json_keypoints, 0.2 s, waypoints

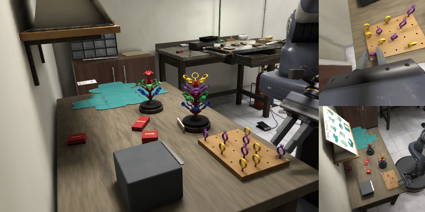R 458 243 854, 69 -7 -72, -10 -100 0, 27. Base. Camera 918 552 1151, -41 -84 -36, -89 46 -6
{"arm": {"points": [374.5, 250.4, 939.5, 460.1, 266.0, 853.6, 455.6, 219.0, 853.6]}, "base": [0.0, 0.0, 0.000]}

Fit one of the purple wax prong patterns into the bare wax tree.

{"arm": {"points": [374.6, 250.0, 931.0, 460.3, 265.9, 845.2, 455.4, 219.0, 844.6]}, "base": [-0.1, 0.3, 0.000]}
